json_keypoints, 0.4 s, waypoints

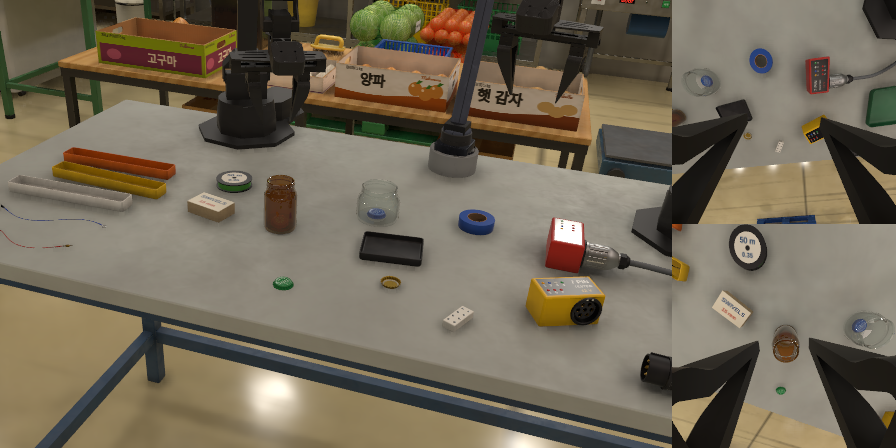R 378 -206 183, -1 -1 -100, -63 77 0, 45. L 288 182 274, 3 0 -100, 2 100 0, 66. Camera 1320 342 565, -80 -37 -47, -44 90 5
{"right": {"points": [378.7, -205.2, 303.4, 398.3, -231.3, 183.4, 357.1, -180.9, 183.4]}, "left": {"points": [284.1, 181.9, 393.6, 288.6, 225.4, 273.9, 287.0, 139.4, 273.4]}}

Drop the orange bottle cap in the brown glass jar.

{"right": {"points": [370.7, -212.3, 313.9, 389.3, -238.9, 193.9, 348.3, -188.7, 193.9]}}
